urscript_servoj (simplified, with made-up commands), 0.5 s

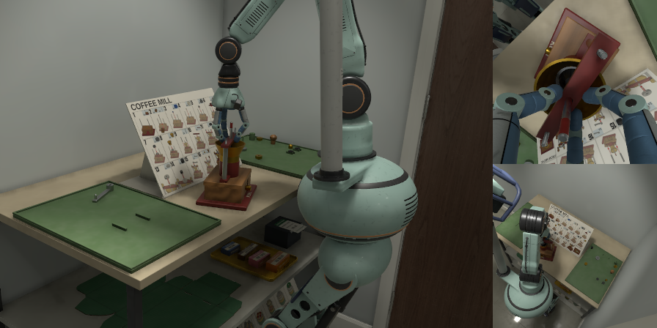R joints -30 4 134 -5 38 10, 265 159 187, -3 -1 -100, 92 39 -4, 25, tips 0 -24 147, 15 9 146, -16 10 146. Torso joints 287. Base. Camera -533 1267 563, 52 -79 -32, -82 -56 6
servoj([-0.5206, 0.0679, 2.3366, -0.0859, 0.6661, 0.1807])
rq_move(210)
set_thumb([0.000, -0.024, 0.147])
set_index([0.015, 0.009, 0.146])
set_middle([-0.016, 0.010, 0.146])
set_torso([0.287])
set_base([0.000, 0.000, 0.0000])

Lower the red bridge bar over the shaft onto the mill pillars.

rq_move(190)
set_thumb([0.000, -0.030, 0.147])
set_index([0.020, 0.012, 0.146])
set_middle([-0.021, 0.012, 0.146])
